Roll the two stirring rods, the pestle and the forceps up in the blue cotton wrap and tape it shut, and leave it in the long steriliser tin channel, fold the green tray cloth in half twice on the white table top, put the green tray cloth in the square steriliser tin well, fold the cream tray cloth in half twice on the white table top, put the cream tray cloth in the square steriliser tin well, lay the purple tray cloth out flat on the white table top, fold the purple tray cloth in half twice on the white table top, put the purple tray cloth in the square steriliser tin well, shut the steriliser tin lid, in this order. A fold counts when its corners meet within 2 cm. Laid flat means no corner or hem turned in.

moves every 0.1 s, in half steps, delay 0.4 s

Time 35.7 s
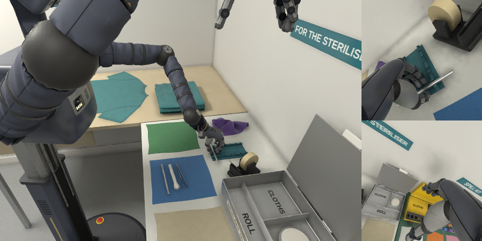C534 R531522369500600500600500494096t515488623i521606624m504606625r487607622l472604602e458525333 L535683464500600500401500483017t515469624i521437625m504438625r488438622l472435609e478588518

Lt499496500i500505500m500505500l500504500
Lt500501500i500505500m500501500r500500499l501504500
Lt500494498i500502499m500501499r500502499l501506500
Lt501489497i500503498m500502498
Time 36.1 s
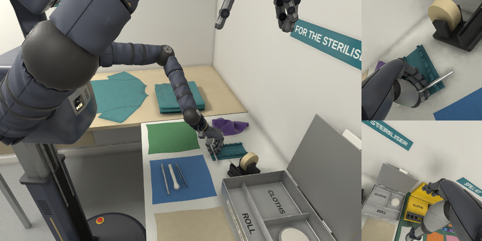C534 R531522369500600500600500494096t515488623i521606624m504606625r487607622l472604602e458525333 L535683464500600500402500483007t515466625i521443625m504444626r488446622l472441609e478588518

Lt501485495i500504497m500503498r500501499
Lr500503499
Lt501488496i499506498m501505498l500501500
Li499507498r500502499
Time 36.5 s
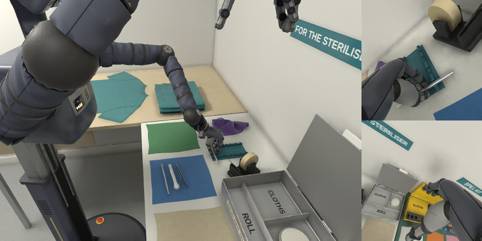C534 R531523369500600500600500494096t515488623i521606624m504606625r487607622l472604602e458525333 L535683464500600500401500483005t515466625i521446626m504446626r488447622l473447609e478588518

Lr501503499
hold
hold
hold
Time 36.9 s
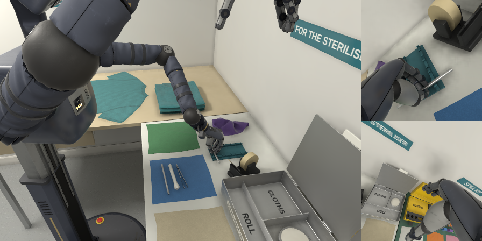C534 R531523369500600500600500494096t515488623i521606624m504606625r487607622l472604602e458525333 L535683464500600500401500483003t516463624i521445625m504445626r487447622l473449609e478588518

L498500498
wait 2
L498484498
L496468498
L496454498
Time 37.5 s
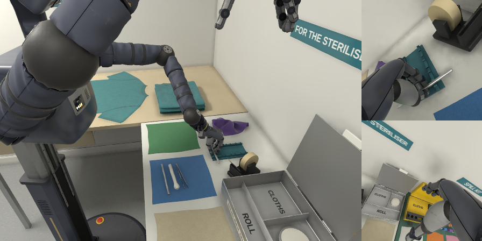C534 R531523369500600500600500494096t515488623i521606624m504606625r487607622l472604602e458525333 L535683464500600500401500483003t516464624i521445626m504446626r488447622l473449609e478588518

L492448497e497464514
L468454483500502500500
L441468470
L421486458500502500500
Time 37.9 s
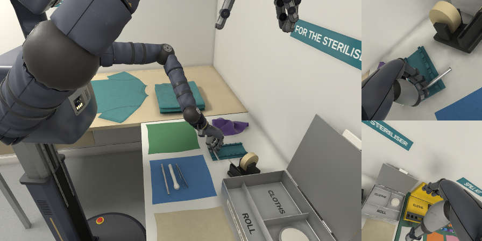C534 R532523369500600500600500494096t515488623i521606624m504606625r487607622l472604602e458525333 L534680463500600500401500483003t516464624i521445626m505446626r488448622l473449609e478586519

L415496453500504500500e507508485
L412502449e512510477
L414504447500502502500e515516468
L414506445500504502500
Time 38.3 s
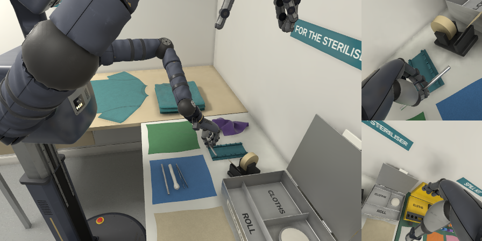C534 R531523369500600500600500494096t515488623i521606624m504606625r487607622l472604602e458525333 L527670460500600500401500484003t516464624i521445626m505446626r488449621l473449609e477581521

L418508442
L419510438500502500500e518536440
L421512436e517538432
L423512436500504502500e513540428
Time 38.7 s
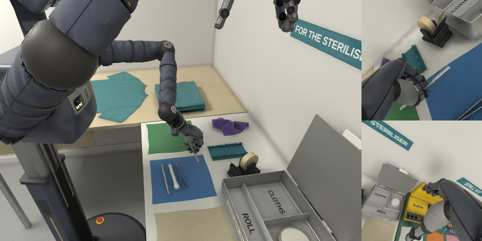C534 R531522369500600500600500494096t515488623i521606624m504606625r487607622l472604602e458525333 L508670449500600500401500486003t516464624i521445626m505446626r488449621l473449609e479584517

L425514437e507544427
L436520448500502500500e501544434
L452526461
L474532479
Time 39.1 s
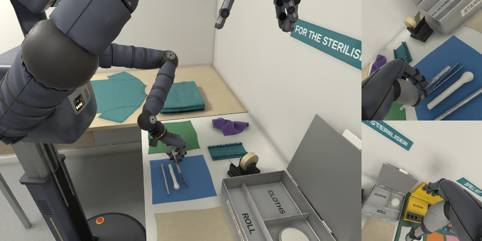C534 R531522370500600500600500494096t515488623i521606624m504606625r487607622l472604602e458525333 L490672436501600500401500488003t516464624i521445626m505446626r488449621l473449609e483592504

L491534493t500489497i499508497e487532495
L498530500e485532508
L500524502e487526509
L500514500e492516505
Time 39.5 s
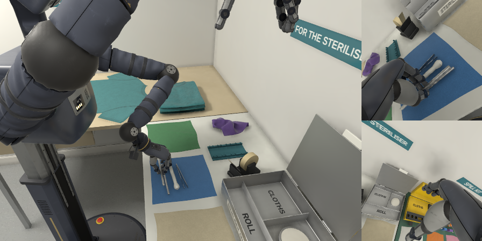C534 R531523369500600500600500494096t515488623i521606624m504606625r487607622l472604602e458525333 L476677424500600500401500489003t516464624i521445626m505446626r488449621l473449609e483601490

L500504500e496506502
Lr500499500
hold
Lt500491497i500506498m500504498
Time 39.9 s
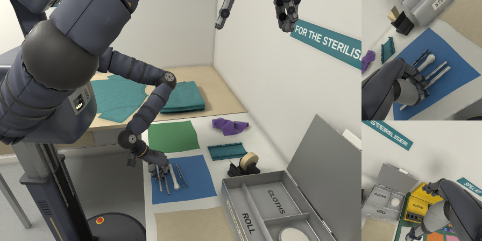C534 R531522370500600500600500494096t515488623i521606624m504606625r487607622l472604602e458525333 L475683424500600500401500489003t516464625i521445626m505446626r488449621l473449609e480608490

Lt500497499i500502499m500501499r500501500
Lt500501500i500499500m500499500r500501500l500499500
Lt500502500i500498500m500498500r500498500l500498500
Lt500503500i500497500m500496500r500496500l500496500
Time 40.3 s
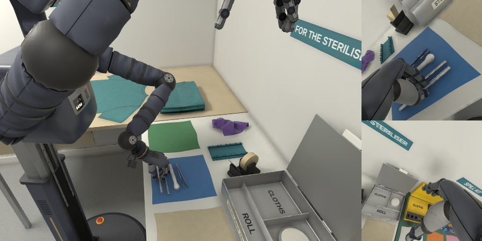C534 R531522369500600500600500494096t515488623i521606624m504606625r487607622l472604602e458525333 L475684423500600500401500489003t516464625i521445626m505446626r488449621l473449609e480609490

Lt500504500i500496500m500495500r500495500l500495500
Lt500502500i500496500m500495500r500492500l500493500
Lt499500500l500493500
Ll500493500
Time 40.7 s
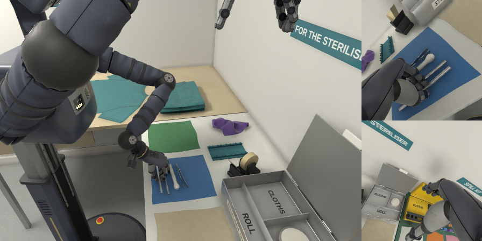C534 R531523369500600500600500494096t515488623i521606624m504606625r487607622l472604602e458525333 L475684423500600500401500489007t516466625i521444626m504445626r488449621l473448609e480609490

Lm500498500
hold
hold
hold
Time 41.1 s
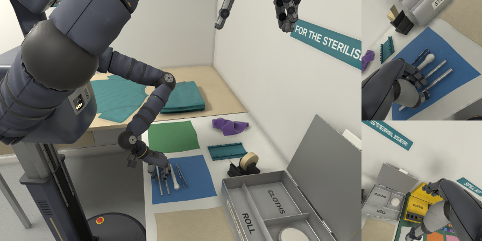C534 R531522369500600500600500494096t515488623i521606624m504606625r487607622l472604602e458525333 L475684423500600500401500489014t516468625i521440626m504440625r488441621l473441609e480609490

hold
L500490500
L500476500
L498466500
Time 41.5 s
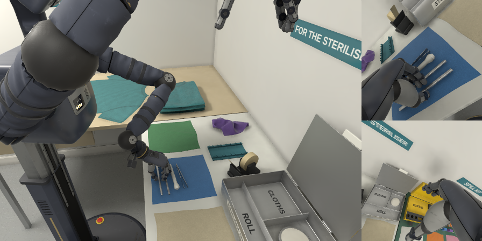C534 R531522369500600500600500494096t515488623i521606624m504606625r487607622l472604602e458525333 L475684423500600500401500489014t515468625i521439626m504439625r488439621l473437609e480609490

L498460500m500501500
L500464500
L500476500e508484499
L500488500
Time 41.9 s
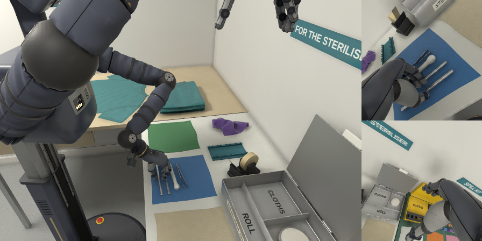C534 R531523369500600500600500494096t515488623i521606624m504606625r487607622l472604602e458525333 L475681423500600500401500490014t515468625i521439626m504438625r488439621l473437609e480608491

hold
hold
hold
L497500510500502500500t500507500i500492500m500492500r499492500l500492500
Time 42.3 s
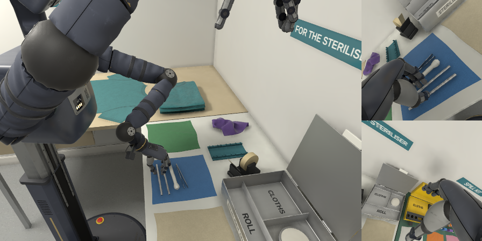C534 R531523369500600500600500494096t515488623i521606624m504606625r487607622l472604602e458525333 L474674424500600500401500489014t515468625i521439626m504439625r488439621l473437609e481604491

L493502525t500509500i500491500m500490500r499490500l500490500
L490504541500502500500i500492500
L486506556500504500500
L483506568500506500500e490482561
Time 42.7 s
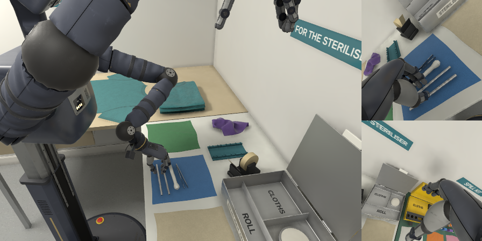C534 R531522369500600500600500494096t515488623i521606624m504606625r487607622l472604602e458525333 L474673423500600500401500489013t515468625i521439626m504439625r488439621l473437609e482604491

L482506576500506500500e485478568
L483506570500504500500e482480564
L486506556500504500500e481486554
L490504539e483494546
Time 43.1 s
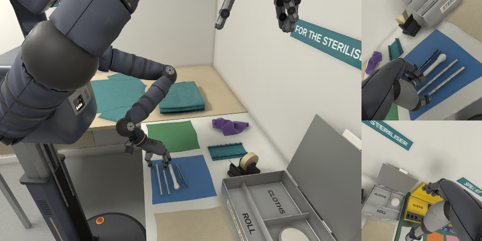C534 R531523369500600500600500494096t515488623i521606624m504606625r487607622l472604602e458525333 L472674432500600500400500492031t515476625i521430626m504430625r487429621l473427609e480603500

L493502527500502502500e482500536
Le490502519
L500500504
hold
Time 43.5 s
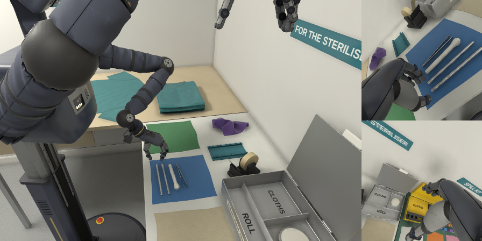C534 R531522370500600500600500494096t515488623i521606624m504606625r487607622l472604602e458525333 L469676447500600500400500496032t515476625i521430626m504429625r487429621l473427609e477599513

L500500500
hold
hold
hold
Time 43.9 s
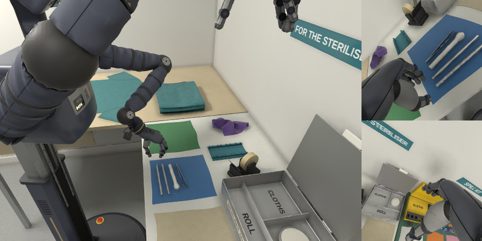C534 R531522369500600500600500494096t515488623i521606624m504606625r487607622l472604602e458525333 L468676450500600500400499497032t515476625i521430626m504429625r487429621l473427609e475599518

L500502502
hold
L500500500
hold
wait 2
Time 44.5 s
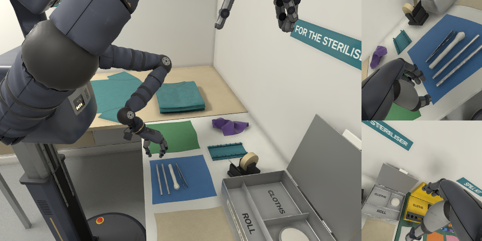C534 R531522369500600500600500494096t515488623i521606624m504606625r487607622l472604602e458525333 L468676451499600500400499497032t515476625i521430626m504429625r487429621l473427609e474599518

R502500504502500498500
R507502507504498498500
R511504511506496495500
R516506518509496493500
R518506522513494491500
R521508528517492488500e503512486
R524508534519492488500e503512488
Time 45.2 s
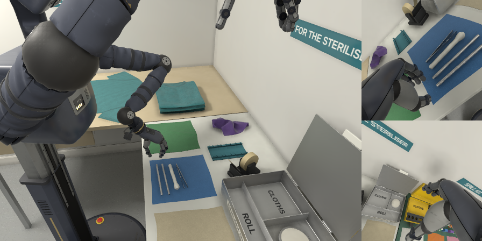C534 R532523370501600501600499495096t515488623i521606624m504606625r487607622l472604602e458526333 L468676451499600500400499497032t515476625i521430626m504429625r487429621l473427609e474599518

R524506538523492488500e505518487 L500500500
R525506544527490485500e507522485
R525504548531490485500e506524483
R521502552537488486500e508528483
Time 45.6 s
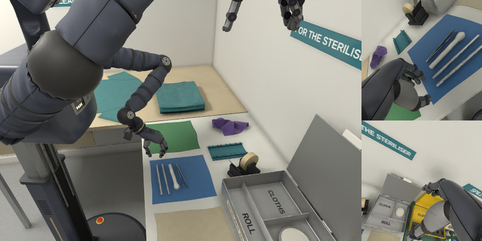C534 R537524376508599511600493499096t515488623i521606624m504606625r487607622l472604602e459528331 L468676451499600500400499497032t515476625i521430626m504429625r487429621l473427609e474599518

R516496555541488486500e506530481
R512494553543488486500e504532479
R508488554547488485500e506534479
R501482552551486487500e504536478
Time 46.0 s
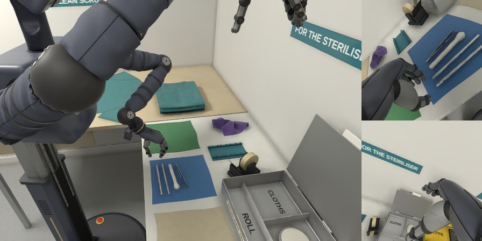C534 R543525386516594530598482504096t515488623i521606624m504606625r487607622l472604602e460532329 L468676451499600500400499497032t515476625i521430626m504429625r487429621l473427609e474599518

R497478547555486490500e504534479
R489480545562486498500e504542479
R479492550576484516500e508554481
R472510555593478543500e512566485
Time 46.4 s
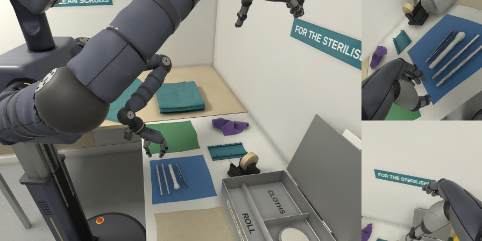C534 R546523399522577560595469505096t515488623i521606624m504606625r487607622l472604602e462539325 L468676451499600500400499497032t515476625i521430626m504429625r487429621l473427609e474599518

R471522547601474566500e513576487
R477526529605472578500e509580487
R485528508603474584500e507580491
R495536490602474590500
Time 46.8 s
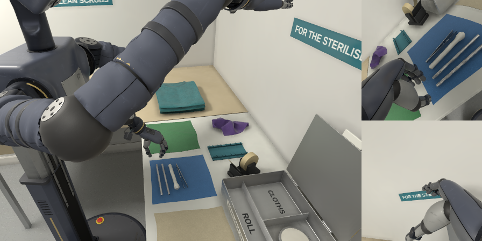C534 R543518411513539591595469500096t515488623i521606624m504606625r487607622l472604602e463549320 L468676451499600500400499497032t515476625i521430626m504429625r487429621l473427609e474599518

R504546478602474594500
R513562467600476596500
R518582460598478596500e487580493
R522600458598480596500e483576494
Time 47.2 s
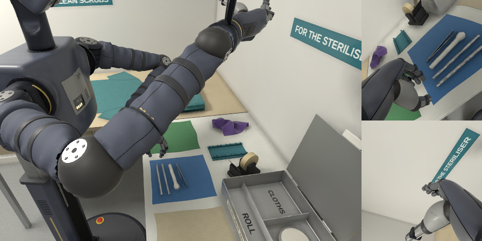C534 R537520418495462593597521514096t515488623i521606624m504606625r487607622l472604602e465565318 L468676451499600500400499497032t515476625i521430626m504429625r487429621l473427609e474599518

R518618456598484596500e479574496
R510632459596488595500e473574495
R498646464594494593500e472568497
R487654471590498591500e470562497
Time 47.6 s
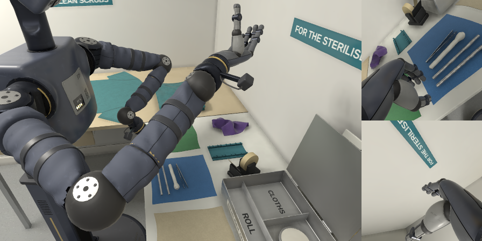C534 R541532409531415542560552561096t515488623i521606624m504606625r487607622l472604602e463582316 L468676451499600500400499497032t515476625i521430626m504429625r487429621l473427609e474599518

R471660477585504588500e465558496
R456658482581510584500e463554496
R442652488577514581500e464550498
R429644493568518577500e464546498
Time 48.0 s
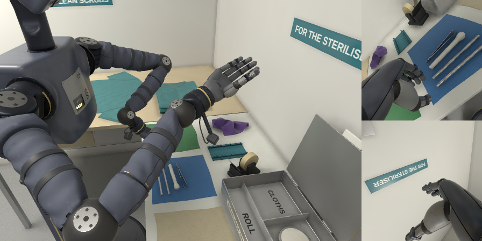C534 R545563398584447490524520595096t515488623i521606624m504606625r487607622l472604602e457598315 L468676451499600500400499497032t515476625i521430626m504429625r487429621l473427609e474599518

R417632496562522574500e464540498
R411620499555526569500e464536498
R407608499547528566500e466532500
R405592500540528560500e468528497
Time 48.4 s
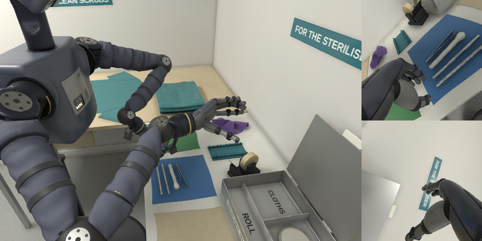C534 R537601393594521473532475592096t515488623i521606624m504606625r487607622l472604602e449610313 L468676451499600500400499497032t515476625i521430626m504429625r487429621l473427609e474599518

R407578499534526555500e470524497
R412566501529526549500e472522499
R418554500523524544500e474518501
R424544500518522540500e476516500
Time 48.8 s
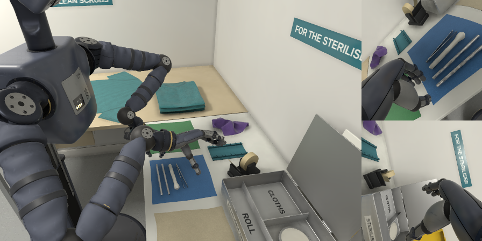C534 R516630393563575480564465568096t515488623i521606624m504606625r487607622l472604602e441618313 L468676451499600500400499497032t515476625i521430626m504429625r487429621l473427609e474599518

R434534499514520535500e480512500
R444526500509516527500e484510500
R456520501506512521500e488508499
R468514499506510516500
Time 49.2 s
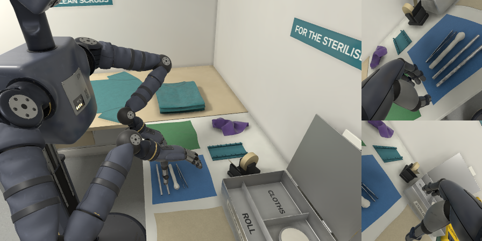C534 R495646394527596492586480546096t515488623i521606624m504606625r487607622l472604602e434623312 L468676451499600500400499497032t515476625i521430626m504429625r487429621l473427609e474599518

R478508498503506512500
R488504499
hold
R500500500500500500500
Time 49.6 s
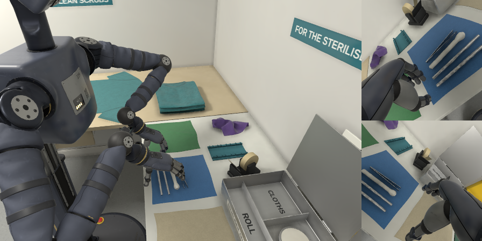C534 R481653394505600498594496534096t515488623i521606624m504606625r487607622l472604602e429626312 L468676451499600500400499497032t515476625i521430626m504429625r487429621l473427609e474599518

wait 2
R500510502t500507501i500493501m500492500r500493500l500495503
R499522506t500512501i500488501m500488500r500488500l500491505 L500502500
R497528508t500512501i500487501m500488500r500488500l500491504 L500504500
R499530508t500512500i500488500m500488500r500488500l501490504 L498504500
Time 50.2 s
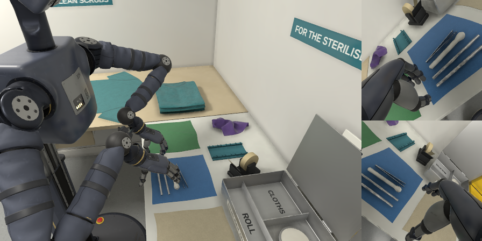C534 R478654394500600500595500531096t515488623i521606624m504606625r487607622l472604602e428626312 L468676451499600500400499497032t515476625i521430626m504429625r487429621l473427609e474599518

R499530506t500512500i500489500m500488500r500488500l501492503 L498504500502500498500
R497528506t500513500i500489500m500488500r500488500l500487502
R497530506t500513500i500489500m500488500r500488500l500485501 L500502500500500500500e494506505
R497530508t500511500i500488500m500488500r500488500 L500502500e489512511
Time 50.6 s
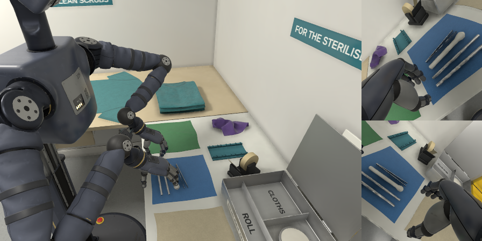C534 R477658395500600500595500531081t515499624i521594626m504595625r488596622l472596606e427628313 L468677451499600500400499497032t515476625i521430626m504429625r487429621l473427609e474599518

R497530508t500510500i500489500m500489500r500489500l500491499 L498504502e489512513
R497528508t500503500i500494500m500495500r500495500l500496500 L498504502e489512509
R499528506t500502500i500497500m500496500r500497500l500497500 L500502500e492508505
R499530506t500499500m500499500 L500504498
